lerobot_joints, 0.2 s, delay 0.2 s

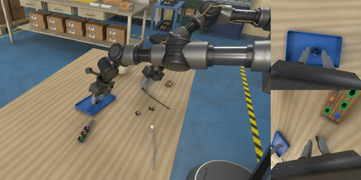R joints 91 -11 -129 64 -38 -3 -150, 640 72 22, 37 22 -90, -53 -75 -39, 26. L joints 81 8 -130 16 -43 31 111, 777 304 21, 32 -7 -94, -21 -98 0, 40. Torso joints 729. Camera 281 974 616, 35 -77 -54, -89 -46 8
{"right_j1.pos": 91.3, "right_j2.pos": -11.1, "right_j3.pos": -129.2, "right_j4.pos": 64.2, "right_j5.pos": -38.1, "right_j6.pos": -2.6, "right_j7.pos": -150.1, "right_grip.pos": 24, "left_j1.pos": 81.0, "left_j2.pos": 7.5, "left_j3.pos": -130.5, "left_j4.pos": 16.5, "left_j5.pos": -43.0, "left_j6.pos": 31.1, "left_j7.pos": 110.6, "left_grip.pos": 36, "t1.pos": 729.0}

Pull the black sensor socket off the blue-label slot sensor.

{"right_j1.pos": 95.9, "right_j2.pos": -9.7, "right_j3.pos": -127.0, "right_j4.pos": 69.1, "right_j5.pos": -40.5, "right_j6.pos": -2.1, "right_j7.pos": -148.0, "right_grip.pos": 24, "left_j1.pos": 86.0, "left_j2.pos": 12.4, "left_j3.pos": -118.9, "left_j4.pos": 25.8, "left_j5.pos": -51.4, "left_j6.pos": 21.1, "left_j7.pos": 104.3, "left_grip.pos": 36, "t1.pos": 729.2}
